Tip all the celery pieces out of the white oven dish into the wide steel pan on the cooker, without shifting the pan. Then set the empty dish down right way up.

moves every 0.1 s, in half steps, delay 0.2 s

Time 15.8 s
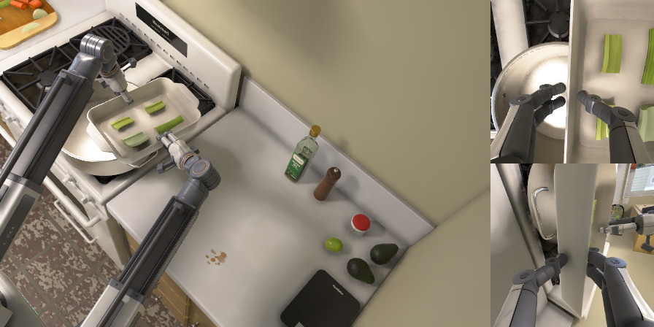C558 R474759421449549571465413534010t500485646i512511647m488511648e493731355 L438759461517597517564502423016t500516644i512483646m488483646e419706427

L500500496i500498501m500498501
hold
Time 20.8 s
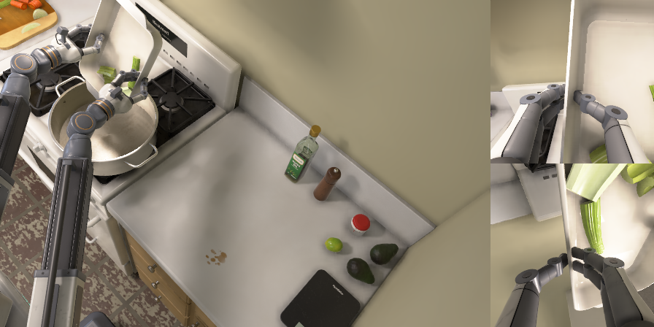C558 R453725454549506587416476549000t500488645i512505644m488505645e424725376 L417720490564502576576514436000t500509644i512492647m488493646e376723417

R484480480528502474500 L484474472528500474500
R478484472528502474500 L476478464528500474500
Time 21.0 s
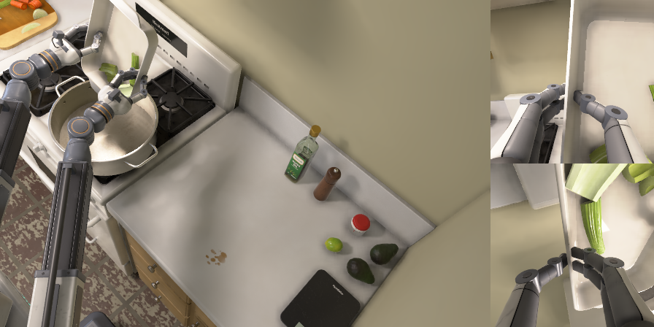C558 R452723453550493587414479547000t500489645i512505644m488505645e423730375 L416718488564489576577514437000t500509644i512492647m488493646e375728416

R472486466528502474500 L472482456530502474500
R468490462530502472500 L468486452532502474500
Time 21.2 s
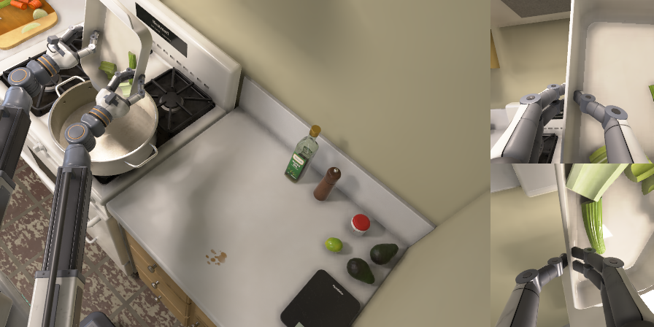C558 R450722451549481585413482546000t500489645i512505645m488506645e422735374 L413717486562477575578513439000t500509644i512492647m488493646e374733414

R466494460530502472500 L466490450532500474500
R466498460532502472500 L464496450530500472500
